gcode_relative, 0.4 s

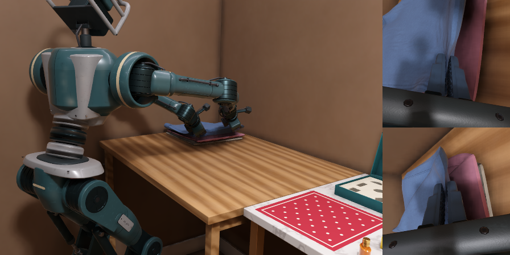R 726 -218 822, 76 23 -60, -30 -70 -65, 6. L 559 -142 821, 82 13 -55, -30 -72 -62, 5. Base. Camera -847 -1027 1227, 81 54 -23, 56 -83 2

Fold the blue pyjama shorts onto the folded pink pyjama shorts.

T1 G91 G1 X-7.3 Y-7.3 Z-1.0 A1.1 B0.0 C0.6 S5.1
T2 G91 G1 X-7.9 Y-7.2 Z-1.4 A0.2 B-0.2 C0.1 S0.0
